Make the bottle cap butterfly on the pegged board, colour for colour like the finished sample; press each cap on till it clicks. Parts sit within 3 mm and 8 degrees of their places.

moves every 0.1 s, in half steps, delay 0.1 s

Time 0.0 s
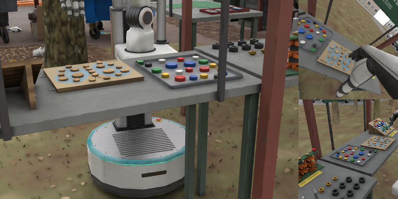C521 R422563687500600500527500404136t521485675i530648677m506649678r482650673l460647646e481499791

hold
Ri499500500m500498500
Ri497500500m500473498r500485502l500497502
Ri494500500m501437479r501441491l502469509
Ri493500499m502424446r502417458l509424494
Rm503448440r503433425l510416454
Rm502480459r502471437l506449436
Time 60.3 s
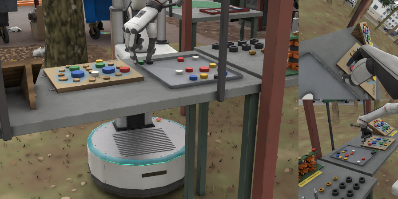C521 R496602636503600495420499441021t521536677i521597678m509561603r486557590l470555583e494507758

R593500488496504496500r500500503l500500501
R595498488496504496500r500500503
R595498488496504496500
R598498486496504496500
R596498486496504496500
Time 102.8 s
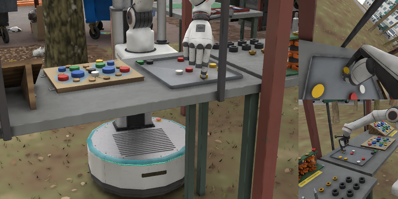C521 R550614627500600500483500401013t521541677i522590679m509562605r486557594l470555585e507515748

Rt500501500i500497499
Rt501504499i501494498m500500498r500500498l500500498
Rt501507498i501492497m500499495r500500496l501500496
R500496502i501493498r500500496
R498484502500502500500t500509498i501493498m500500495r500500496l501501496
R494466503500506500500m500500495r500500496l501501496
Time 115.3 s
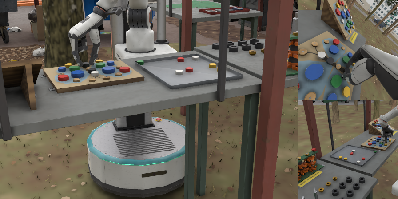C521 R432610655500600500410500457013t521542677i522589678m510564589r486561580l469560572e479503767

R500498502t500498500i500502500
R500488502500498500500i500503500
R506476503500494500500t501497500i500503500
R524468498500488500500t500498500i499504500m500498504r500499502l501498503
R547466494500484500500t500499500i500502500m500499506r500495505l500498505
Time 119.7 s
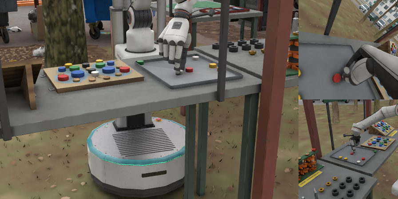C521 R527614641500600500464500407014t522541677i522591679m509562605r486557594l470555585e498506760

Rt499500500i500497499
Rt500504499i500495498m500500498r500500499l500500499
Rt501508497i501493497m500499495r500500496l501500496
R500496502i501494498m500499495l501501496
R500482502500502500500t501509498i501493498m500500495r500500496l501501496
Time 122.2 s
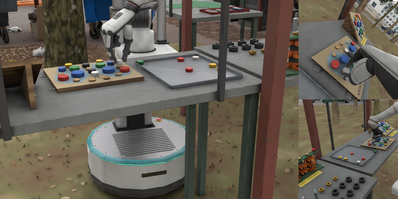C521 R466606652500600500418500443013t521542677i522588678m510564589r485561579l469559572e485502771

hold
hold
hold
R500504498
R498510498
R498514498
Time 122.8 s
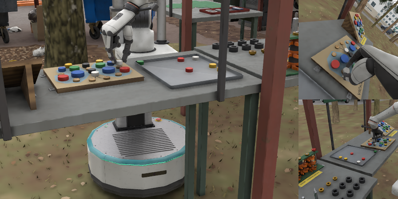C521 R467607652500600500417500444013t521542677i522588678m510564589r485561579l469559572e485502769

R500514500t501506498i501495499
R500510502t500502500i500498500
R500506502t500499500i500501500
Rt500498500
R500498502t500498500i500502500
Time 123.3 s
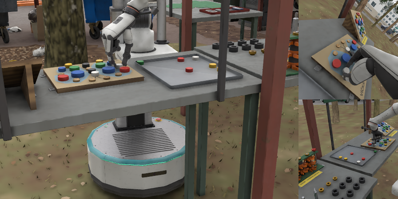C521 R467610651500600500417500444015t521541677i522590678m510564589r485561579l469559572e485502768

R500488502500498500500t500498500i500502500
R504478504500494500500t500496500i500504500
R519468512500488500500t500497500m500497504r500497504l501498505
R540464524500482500500t500499500m500499505r501495505l500498505
R563470536500480500500t500499500i499502500m499499508r501498508l500498508
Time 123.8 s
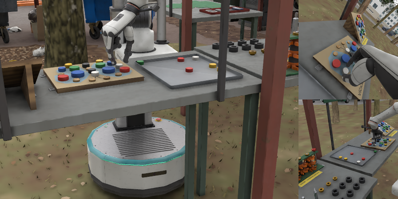C521 R470605653500600500421500438020t521537677i522594678m510562591r486559582l469558575e486501774

R581482543500480500500m499499507r500499505l501499506
R588492548500482500500i500501500m500500504r500499504l501500504
R588496548502482500500m500500503r500500503l501500502
R590500548502480498500m500500503r500500503l500500502
R590500548502480498500m500500503r500500503
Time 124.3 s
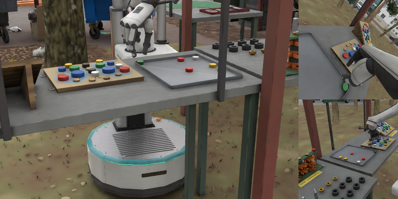C521 R492602665499600499434499425021t521536677i522597678m509562599r486557590l470556582e486499787

R590500548502480498500m500500503r500500503l500499502
R590500548502480496500m500500503l501499501
R588500548502480496500m499500503
R590500548502480498500m499501503
R588500546502480498500
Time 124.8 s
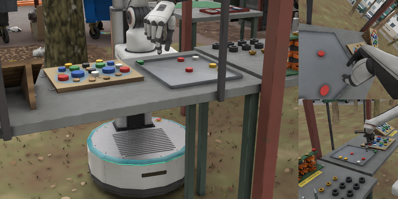C521 R517602678499600499449499414021t521536677i522597678m509561604r486557593l470555584e484498794

R590500546502480496500
R588502548502480496500
R586506546502480498500
R577512539502480498500
R560518531502480496500
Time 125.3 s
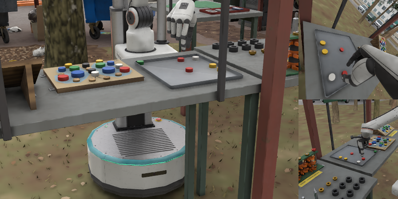C521 R541603690499600499466498406022t521536677i522597678m508562605r486557593l470555584e484498794

R536522521502482496500
R515520509502488498500
R504514502502492498500
R500508500
hold
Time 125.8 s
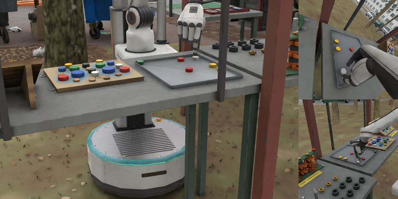C521 R548607694499600500478500402022t521536677i522597678m508562605r486557593l470555584e485498793

hold
hold
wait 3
R498500498
hold
hold
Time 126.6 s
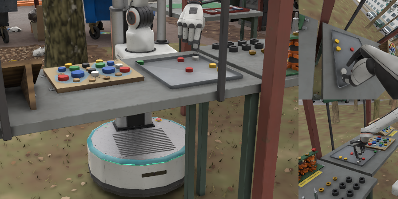C521 R548608694500600500478500403022t521536677i522597678m508562605r486557593l470555584e485498793

hold
R500510500
R502522500
R500526500
R498522500t500503500i500497500
R498514500t500505500i500494500
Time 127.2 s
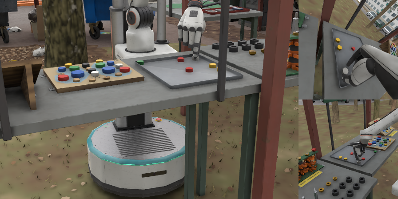C521 R549612694500600501478500402022t521536677i522597678m508562605r486557593l470555584e487499791

R498508500t500505500
Rt500505500i500494500
R498500500t500504500i501494500
Rt500500499i500498500
Rt500504499i500495498m500500499r499501499l500500499
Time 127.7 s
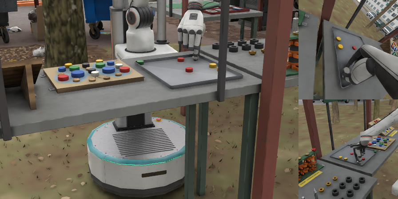C521 R549614693500600500478500403013t521542677i523590679m508562605r486557593l470555584e488499790

Rt501508498i500492497m500499495r500500496l501500496
R500498502i500493498r500500496
R498484500500502500500t501509498m500500495r500500496l501501496
R494468497500504500500m500500495r500500496l501501496
R479454492500510500500i501493498r500500496
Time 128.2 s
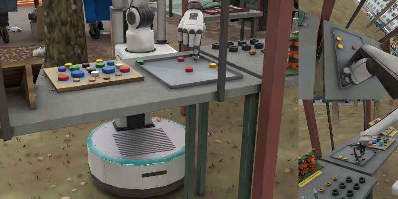C521 R549612693500600500477500403012t521542676i522589678m509562600r486557588l470556579e487499791

R459446482500516500500m500500496r500501496l500501497
R434454470500518500500m500500496r499501496l500501497
R417468461500518500500
R407482456500516500500t500508498m500500496r499501497l500501497
R405488456500516500500
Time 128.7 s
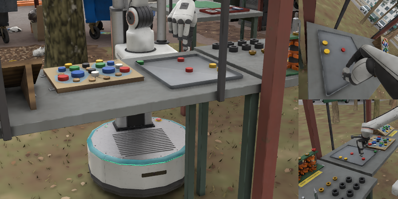C521 R533601686501600500463501407012t521543676i522589678m509562594r486557583l470558575e483498796

R404494454498518502500m500501497r500502498l500501498
R403496456498518502500
R405498456498518502500m500501498r500502499l500501499
R405498456498518504500
R405500456500518504500m500501499r499502499
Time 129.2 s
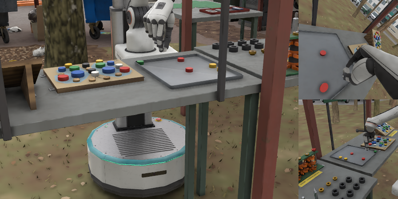C521 R507600673501600500448501414012t521543676i522589678m509563589r486560580l469559572e484498794

R407502456500518502500
R406500454498518502500
R405500456498518504500
R405500456498518504500
R405500456498518502500
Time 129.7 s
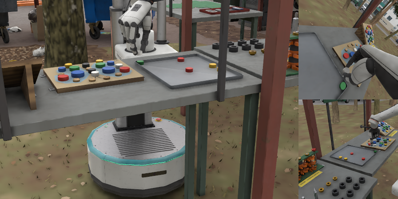C521 R481600661501600501435501424012t521543676i522589678m509564589r485561579l469560572e485499784

R405500456498518502500
R407500456498518504500
R407500456498518504500
R407500456498516502500
R407500456498516502500
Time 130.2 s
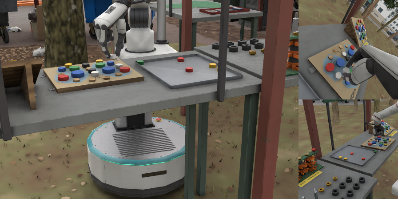C521 R456600649501600501423501436012t521543676i522589678m509564589r485561579l469560572e482502770

R405500456498518504500
R405500456500518504500
R407502456500518502500
R407504456498518502500
R409508456498518504500
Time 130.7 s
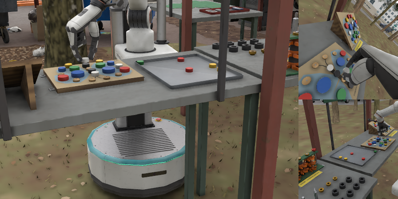C521 R430600636501600501414502450012t521543676i522589678m509564589r485561579l469560572e475509753

R421512461498518504500
R440518471498516502500
R461520483498514502500
R483520492498512502500
R496512498498508504500
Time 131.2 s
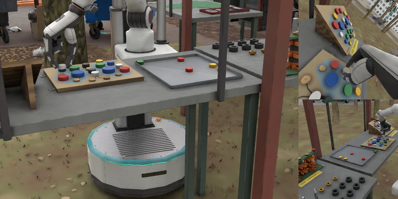C521 R413605628501600501407501463012t521543676i522589678m509564589r485561579l469560572e469517742

R500506500
hold
R502498502500500500500
hold
hold
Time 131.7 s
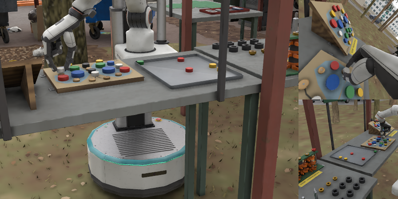C521 R413606628500600500406500466012t521543676i522589678m509564589r485561579l469560572e469518741

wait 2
R502498504
R504496504
hold
R502498502
hold
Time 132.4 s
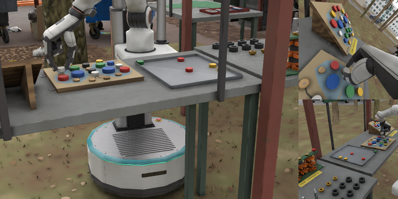C521 R413606628500600500406500466012t521543676i522589678m509564589r485561579l469560572e469518741

hold
R498502502
R496508500
R498512500
R500512502t501505499i501494499
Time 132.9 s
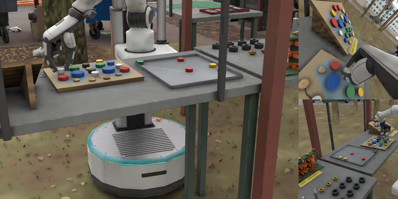C521 R412608628500600500406500466012t521543676i522589678m509564589r485561579l469560572e469518740

R502510502t500502500i500498500
R500506502t500499500i500501500
R500502502t500499500
Rt500498500i500502500
R502488502500498500500t500498500i500502500
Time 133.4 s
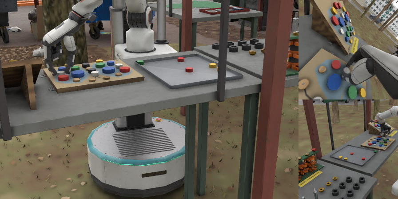C521 R412610627500600500406500466015t521541677i522591678m509564589r485561579l469560572e469519740

R508476503500496500500t500496500i500504500
R526468506500496500500t500497500m500500503r500499502l500499502
R549466510500496500500t501500500m500498510r500497509l501497508
R575472514500496500500t501499500i500502500m500499507r500499507l501498505
R593480518500496500500m500499509r500499503l501498507
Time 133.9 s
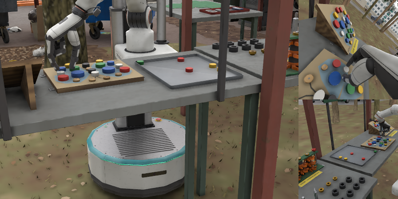C521 R420604629500600500407500463020t521538677i522595678m509562595r485558585l469557577e473514745

R601490519500496500500m500499508r500500503l501499506
R599494520500496500500
R601496521502494498500m500500503r500500503
R601496519502494498500m500501502r500500503l501500501
R599498518
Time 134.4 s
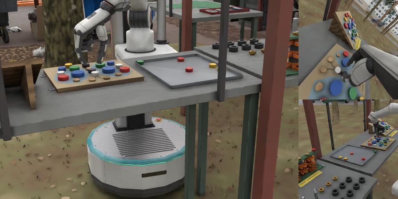C521 R447602634499600499409499458021t522537677i522597678m509561604r486558590l469556584e483509752

R601500519500496498500r500499502
R601498519500494498500r500499502
R601498519502494498500
R599498518502496498500
R601498519500496498500
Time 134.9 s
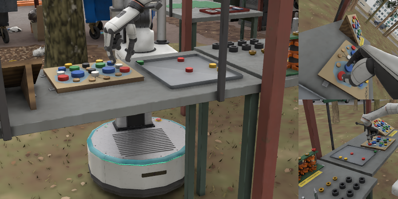C521 R475602638499600500411499455021t522537677i522597678m509562605r486557593l470556584e490507756

R599498518500496498500
R601500519502494498500
R599500518502494498500
R601500519
R599498518500496498500
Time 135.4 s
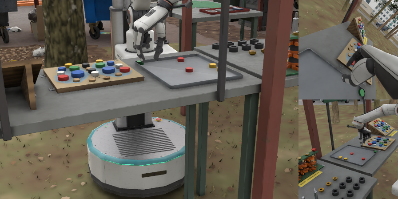C521 R503602643499600500413499451021t522537677i522597678m509562605r486557593l470556584e498508757

R599500518500494498500
R599502518502494498500
R595506516502496498500
R583510515500496496500
R563514513500494496500
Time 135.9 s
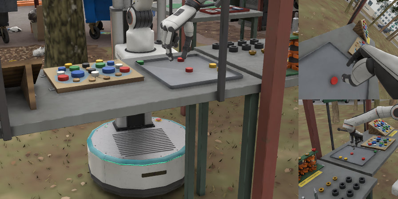C521 R530603648499600500415499448021t522537677i522597678m509562605r486557593l470556584e507511756

R537518509500494498500
R518520504500496498500
R504514502500496498500
R500504502
hold
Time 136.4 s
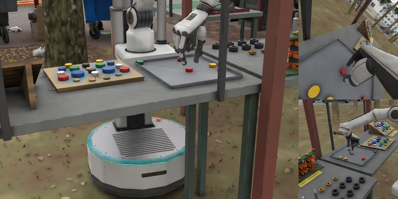C521 R538608649499600500417500444021t522537677i522597678m509562605r486557593l470556584e510512755

R498498500
hold
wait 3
R496498502
R494498501
hold
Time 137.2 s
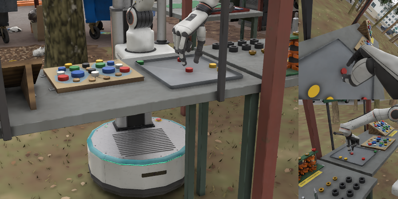C521 R538608649500600500417500444021t522537677i522597678m509562605r486557593l470556584e509512755

hold
hold
R498510500
R496522500
R496526500
R496522502t500503500i500496500
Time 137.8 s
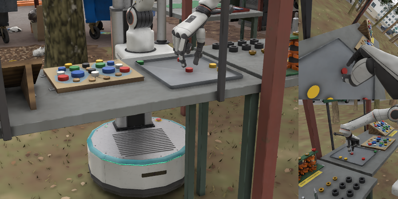C521 R538611649500600500417500444021t522537677i522597678m509562605r486557593l470556584e510512754

R498514502t500505500i500494500
R498506500i500494500
R498502500t500504500i500493500
R498500502t500504500i500493500
Rt500502500i500496499
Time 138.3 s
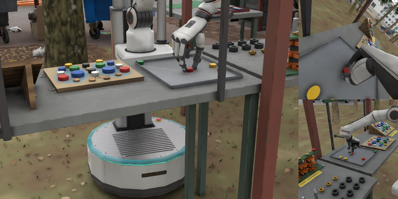C521 R537614649500600500417500444013t522541677i522590679m509562605r486557593l470556584e510513754

Rt500506498i501494497m500500497r500500497l500500498
Rt500508497i501493497m500499495r500500496l501500496
R498496502t500510498i501492498r500500496l501501496
R498482502m500500495r500500496l501501496
R496466500m500500495r500501496l501501497
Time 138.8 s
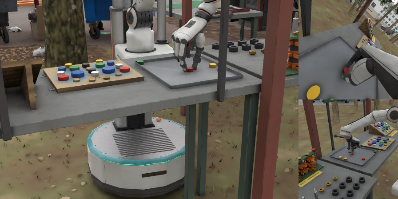C521 R537614649500600500417500444012t521542676i522589678m509562601r486557589l470556580e510513754

R482448494t501508498i501491498m500500496r500501496l500501497
R465442487m500500496r500501496l500501497
R440450477m500500496r500501496l500501497
R422468469m500500496r500501496l500501497
R413484466m500500496l500501497
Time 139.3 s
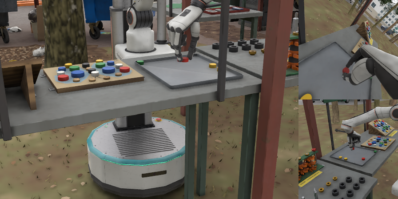C521 R528601645500600500417500444012t521542677i522588679m510562594r486558583l469558575e504510756

R411492466m500501497r499502498
R411496466
R409498466m499502498r499502499
R413498466
R411498466
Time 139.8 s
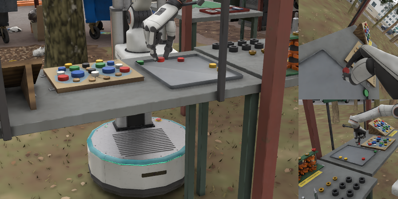C521 R503600635500600501417501444013t521542677i522588679m509564589r485561580l469559573e497510753

R411498466
R413498466
R411498464
R411500466
R411502466
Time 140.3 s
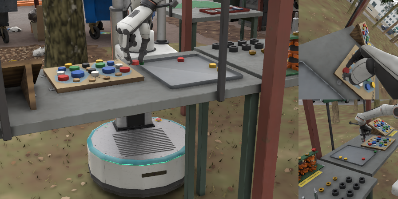C521 R479600625500600501417501444013t521542677i522588679m509564589r485561580l469559572e489512747

R415506467
R426512472
R442518479
R463520487
R484522495
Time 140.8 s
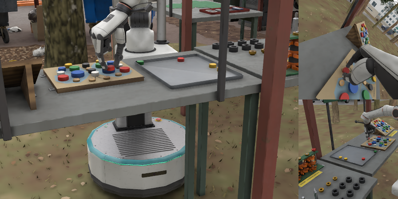C521 R459604617501600501417501444013t521542677i522588679m509564589r485561580l469559572e484517740

R498514500
R502506502
R502500502
hold
hold
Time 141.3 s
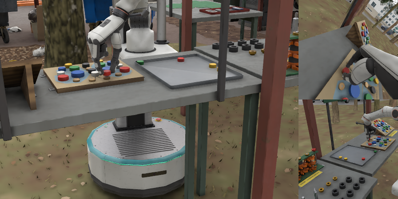C521 R458607616500600500417500444013t521542677i522588679m509564589r485561580l469559572e484517740

hold
hold
R502498502
hold
R502498502
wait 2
R498502502
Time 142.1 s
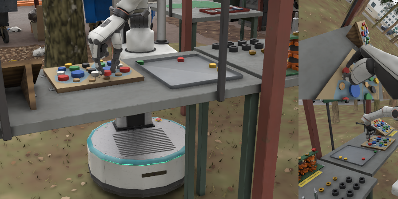C521 R458607616500600500417500444013t521542677i522588679m509564589r485561580l469559572e484517740

R496508500
R496512500
R498512502t501506498i501494498
R500510502t500502500i500498500
R500506502t500499500i500501500
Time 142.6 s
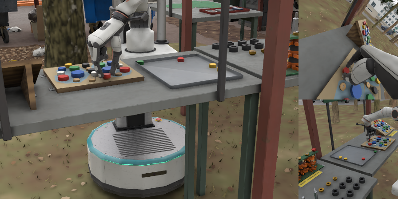C521 R457610616500600500417500444014t522542677i522589679m509564589r485561580l469559572e483518739

Rt500499500i500501500
Rt500498500i500502500
R502488502500498500500t500498500i499502500
R506476504500494500500t500495500i499507500m500499502r500499502l500499502
R523468512500488500500t500497500i500505499m500496506r500498506l500499504
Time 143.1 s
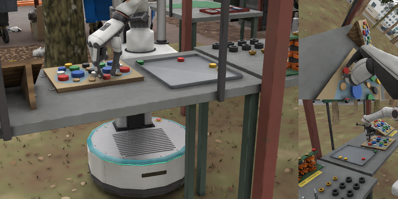C521 R458608616500600500418500442019t521538677i521593679m509564589r485560580l469559573e484517740

R544466520500484500500t500501500i500501499m500500508r500499504l501498504
R568472532500482500500t501500500i500500499m500497508r500498509l502496505
R583482539500480500500t500499500m500500509l501498505
R591490542500480500500t500499500m500500507r500499507l501499504
R593494542500480498500m500502505
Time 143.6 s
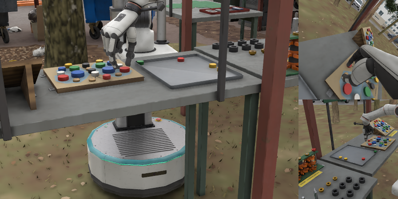C521 R477602625499600499430499429021t521537677i521597678m509561602r486557592l469555581e488510751

R593496542502480498500m500501503l501500503
R591498544502480498500
R591500544500480498500
R591498542500480498500l500500501
R593498542502480498500
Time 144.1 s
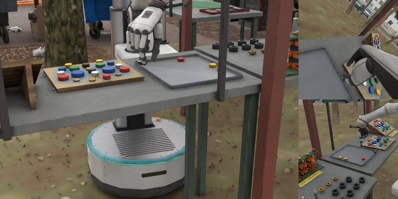C521 R502602636499600499445499417021t521537677i521597678m509562605r486557594l470555584e492505762

R591498542502482498500
R591500542502482498500
R591498542502480498500
R591498544502480498500
R593498542500480498500
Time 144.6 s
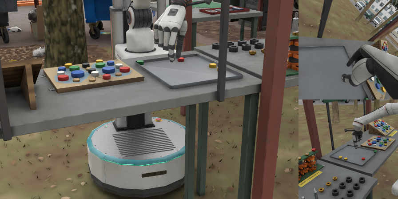C521 R528602647499600500461499408021t521537677i521597678m509562605r486557594l469555584e496503769

R593500542500480498500
R591502542502480498500
R589502542502480498500
R589504540500480496500
R577510535500480496500
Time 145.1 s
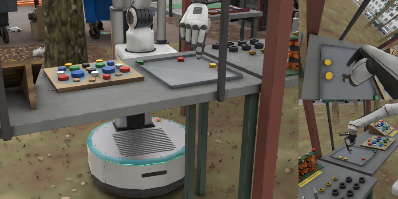C521 R553603659499600499479499402021t521537677i521597678m509562605r486557594l469555584e500503772

R560514529502480498500
R537518519502484498500
R517518508500488498500
R504514502
R498506502500496498500
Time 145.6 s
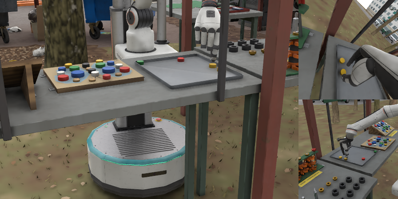C521 R563607663499600500492500400021t521537677i521597678m509562605r486557594l469555584e502503772

hold
R496498500500500498500
hold
hold
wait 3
R496498500
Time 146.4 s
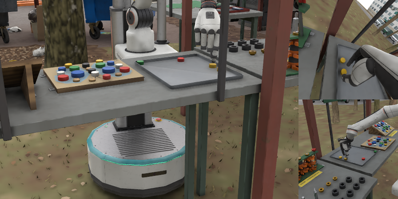C521 R563608663500600500493500400021t521537677i521597678m509562605r486557594l469555584e502503772

hold
hold
hold
R498510504
R499520506
R500526504
